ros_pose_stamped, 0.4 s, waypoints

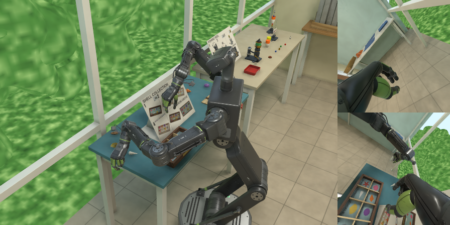R 328 -8 271, -1 4 -100, 53 85 3, 29, tips 15 16 125, 15 76 125, 6 44 74, -10 40 66, -21 40 59. L 525 354 105, -11 10 -99, -34 -94 -6, 13, tips 15 -33 125, 24 -61 126, 6 -61 126, -10 -41 66, -22 -39 59. Base. Camera -58 1585 1398, 20 -79 -57, -97 -24 0
right_pose: {position: {x: 0.3278, y: -0.0077, z: 0.2715}, orientation: {x: -0.274, y: -0.962, z: -0.016, w: 0.011}}
right_gripper: {position: 0.0286}
right_thumb: {thumb_x: 0.0147, thumb_y: 0.0163, thumb_z: 0.1246}
right_index: {index_x: 0.0149, index_y: 0.0761, index_z: 0.1254}
right_middle: {middle_x: 0.0060, middle_y: 0.0438, middle_z: 0.0741}
right_ring: {ring_x: -0.0097, ring_y: 0.0400, ring_z: 0.0659}
right_little: {little_x: -0.0211, little_y: 0.0395, little_z: 0.0591}
left_pose: {position: {x: 0.5254, y: 0.3536, z: 0.1048}, orientation: {x: -0.982, y: 0.173, z: 0.061, w: 0.041}}
left_gripper: {position: 0.0133}
left_thumb: {thumb_x: 0.0146, thumb_y: -0.0329, thumb_z: 0.1250}
left_index: {index_x: 0.0241, index_y: -0.0610, index_z: 0.1257}
left_middle: {middle_x: 0.0064, middle_y: -0.0613, middle_z: 0.1258}
left_ring: {ring_x: -0.0096, ring_y: -0.0405, ring_z: 0.0661}
left_little: {little_x: -0.0215, little_y: -0.0387, little_z: 0.0594}
base: {forward: 0.0000, left: 0.0000, turn_left: 0.000}

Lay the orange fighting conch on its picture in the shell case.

right_pose: {position: {x: 0.3321, y: -0.0980, z: 0.3265}, orientation: {x: -0.382, y: -0.924, z: -0.015, w: 0.010}}
right_gripper: {position: 0.0238}
right_thumb: {thumb_x: 0.0152, thumb_y: 0.0177, thumb_z: 0.1242}
right_index: {index_x: 0.0154, index_y: 0.0749, index_z: 0.1248}
right_middle: {middle_x: 0.0061, middle_y: 0.0436, middle_z: 0.0740}
right_ring: {ring_x: -0.0098, ring_y: 0.0400, ring_z: 0.0659}
right_little: {little_x: -0.0212, little_y: 0.0395, little_z: 0.0597}
left_pose: {position: {x: 0.5252, y: 0.3529, z: 0.1050}, orientation: {x: -0.982, y: 0.173, z: 0.062, w: 0.042}}
left_thumb: {thumb_x: 0.0147, thumb_y: -0.0322, thumb_z: 0.1250}
left_middle: {middle_x: 0.0064, middle_y: -0.0620, middle_z: 0.1260}
left_ring: {ring_x: -0.0096, ring_y: -0.0406, ring_z: 0.0662}
left_little: {little_x: -0.0214, little_y: -0.0389, little_z: 0.0590}
base: {forward: -0.0001, left: 0.0001, turn_left: 0.000}
